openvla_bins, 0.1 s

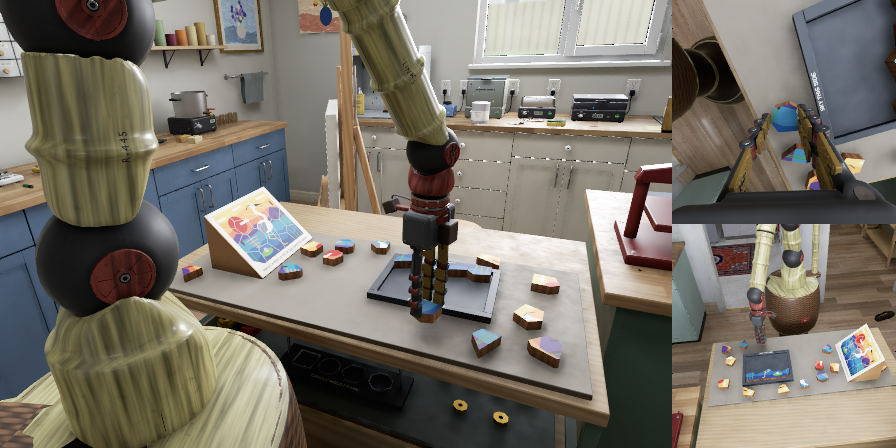R 163 139 777, 4 92 38, 67 -30 68, 43. Base. Camera 1359, -3 -92 -38

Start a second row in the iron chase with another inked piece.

135 122 135 127 100 117 67 128 128 128
